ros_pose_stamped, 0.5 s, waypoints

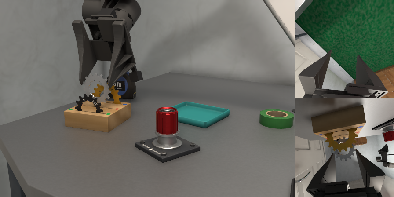R 503 -416 84, 48 72 -49, -84 55 -2, 61. L 398 294 108, 0 1 -100, 1 100 1, 75. Camera 517 270 232, -16 -95 -26, -99 17 -2
right_pose: {position: {x: 0.5026, y: -0.4161, z: 0.0842}, orientation: {x: -0.415, y: 0.757, z: 0.234, w: 0.448}}
right_gripper: {position: 0.0613}
left_pose: {position: {x: 0.3980, y: 0.2944, z: 0.1082}, orientation: {x: -0.006, y: -1.000, z: -0.005, w: 0.001}}
left_gripper: {position: 0.0750}

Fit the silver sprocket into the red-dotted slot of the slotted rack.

right_pose: {position: {x: 0.5021, y: -0.4156, z: 0.0715}, orientation: {x: -0.413, y: 0.758, z: 0.238, w: 0.446}}
right_gripper: {position: 0.0513}
left_pose: {position: {x: 0.3980, y: 0.2943, z: 0.1082}, orientation: {x: -0.006, y: -1.000, z: -0.005, w: 0.001}}
